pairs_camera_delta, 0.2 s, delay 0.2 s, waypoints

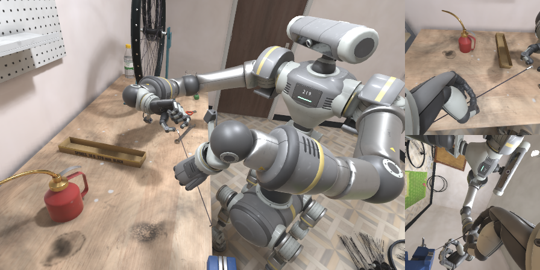R -68 -15 598, 32 78 -54, 93 -35 5, 5, tips 14 27 91, 15 52 92, 5 37 62, -8 34 55, -18 33 50. L -27 92 534, 10 29 95, 91 -41 3, 0, tips 14 -33 91, 16 -43 92, 6 -37 57, -8 -34 51, -18 -34 47. Camera 1413, 13 -83 -54

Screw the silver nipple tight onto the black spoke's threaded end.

R: position x=+2 y=+1 z=+3 rotation rx=-15.1 ry=-39.0 rz=+27.4 grip=+1 thumb thumb_x=+0 thumb_y=+0 thumb_z=+0 index index_x=+0 index_y=+0 index_z=+0 middle middle_x=+0 middle_y=-1 middle_z=-1 ring ring_x=+0 ring_y=+0 ring_z=+0 little little_x=+1 little_y=+0 little_z=+0 | L: position x=+0 y=+0 z=+0 rotation rx=-0.5 ry=+0.0 rz=+0.5 thumb thumb_x=+0 thumb_y=-2 thumb_z=-1 index index_x=+1 index_y=+3 index_z=-2 middle middle_x=+0 middle_y=+0 middle_z=+0 ring ring_x=+0 ring_y=+0 ring_z=+0 little little_x=+0 little_y=+0 little_z=+0
